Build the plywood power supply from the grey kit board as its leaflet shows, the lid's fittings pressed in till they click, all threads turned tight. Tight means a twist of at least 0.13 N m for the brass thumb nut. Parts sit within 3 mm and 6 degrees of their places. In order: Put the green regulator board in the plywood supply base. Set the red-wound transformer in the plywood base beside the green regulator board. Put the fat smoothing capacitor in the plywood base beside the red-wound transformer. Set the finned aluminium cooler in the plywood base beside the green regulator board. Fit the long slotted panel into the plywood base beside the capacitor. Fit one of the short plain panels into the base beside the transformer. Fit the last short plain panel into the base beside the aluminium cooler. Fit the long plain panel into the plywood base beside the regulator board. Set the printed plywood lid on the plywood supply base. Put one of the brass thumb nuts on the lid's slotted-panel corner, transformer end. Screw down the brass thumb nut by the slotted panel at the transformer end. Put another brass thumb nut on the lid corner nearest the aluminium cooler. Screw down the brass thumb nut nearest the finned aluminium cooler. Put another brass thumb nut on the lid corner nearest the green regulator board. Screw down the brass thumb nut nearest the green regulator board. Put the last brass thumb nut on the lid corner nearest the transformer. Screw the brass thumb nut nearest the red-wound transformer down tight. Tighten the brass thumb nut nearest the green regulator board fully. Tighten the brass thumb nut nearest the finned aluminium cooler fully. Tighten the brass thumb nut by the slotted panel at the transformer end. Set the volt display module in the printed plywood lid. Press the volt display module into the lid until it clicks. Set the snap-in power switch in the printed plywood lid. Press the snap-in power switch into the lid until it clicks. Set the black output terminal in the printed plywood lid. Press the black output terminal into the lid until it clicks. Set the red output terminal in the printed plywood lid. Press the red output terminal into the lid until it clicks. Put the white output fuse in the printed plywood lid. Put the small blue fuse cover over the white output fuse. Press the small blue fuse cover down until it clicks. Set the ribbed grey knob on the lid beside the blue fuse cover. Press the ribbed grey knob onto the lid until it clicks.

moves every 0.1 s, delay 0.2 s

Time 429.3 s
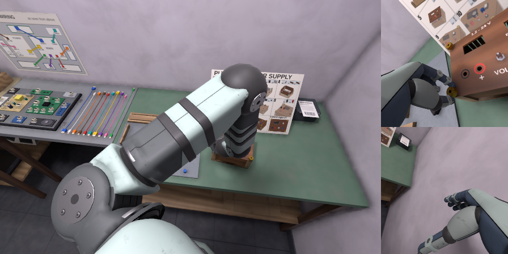C552 R631553207500600500568500573081t513490603i518589604m503590605r489590602e559502209 L524667353499600501526501403001t505471604i523453606m506463559r492465552e521554314 E543552

Lt501505500i499495500
Lt507507500i493494500
Lt512506500i489495500
Lt512503500i490498500
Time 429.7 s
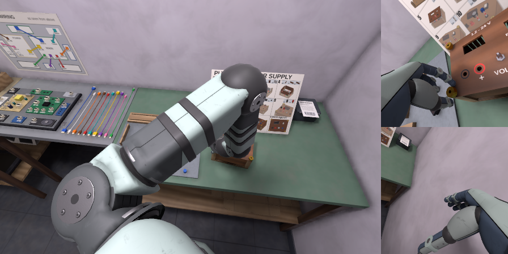C552 R631553207500600500568500573081t513490603i518589604m503590605r489590602e559502209 L524667353499600501526501403006t502474605i524449606m506463559r492465552e521554314 E543552

Lt507497499i494503499
Lt503490498i499510498
Lt501486497i501514497
Lt498488497i502513497
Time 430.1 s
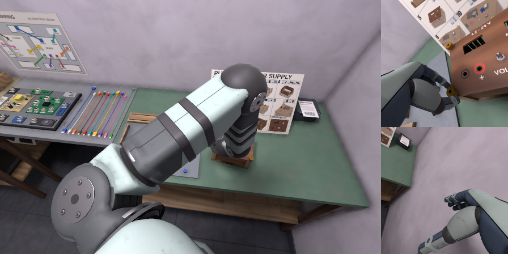C552 R631553207500600500568500573081t513490603i518589604m503590605r489590602e559502209 L524667353499600501526501403009t515477604i513448605m506463559r492465552e521554314 E543552

Lt498488497i502513496
Lt498488497i503513496
Lt498487497
Li503513496
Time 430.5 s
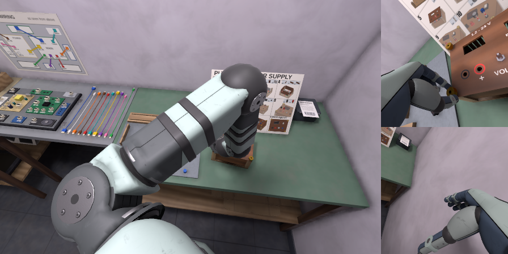C552 R631553207500600500568500573081t513490603i518589604m503590605r489590602e559502209 L524667353500600501526501403006t513475604i514450606m506463559r492465552e521554314 E543552

Lt498486497
Lt499485497i502514496
hold
Lt501485497i500514495
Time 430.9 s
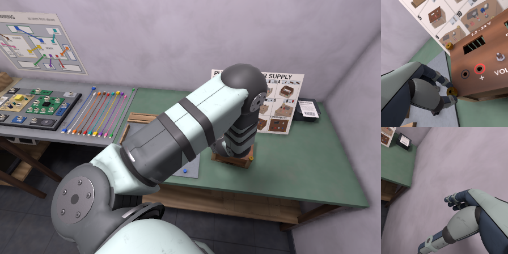C552 R631553207500600500568500573081t513490603i518589604m503590605r489590602e559502209 L524667353500600501526501403005t510474605i518450606m506463559r492465552e521554314 E543552

Lt496497499i503503499
Lt495500499i504500499
Lt495501499i504499499
Lt499503500i501497500
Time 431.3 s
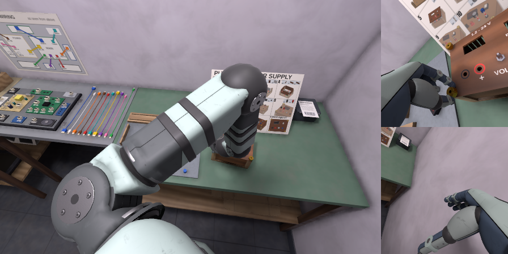C552 R631553207500600500568500573081t513490603i518589604m503590605r489590602e559502209 L524667353500600501526501403002t505472605i523452606m506463559r492465552e521554314 E543552

Lt504506500i495494500
Lt510506500i490494500
Lt512505500i488496500
Lt509500500i492501500
